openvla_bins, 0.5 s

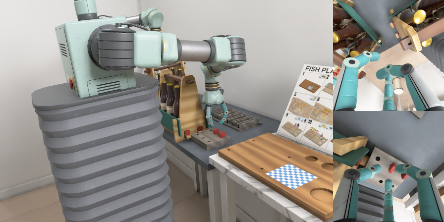R 213 49 1225, 11 94 31, 43 24 -87, 36, tips 0 -26 147, 22 13 146, -22 13 147. L -39 -249 1457, 10 95 30, 43 23 -87, 36, tips 0 -18 120, 26 -15 146, -26 -15 147. Base. Camera 538, -11 -94 -31

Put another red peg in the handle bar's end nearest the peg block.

128 128 128 128 128 128 48 128 157 116 130 129 128 126 130 128 128 128 128 128 128 128 64 128 128 130 128 128 128 128 128 128 128 128 128
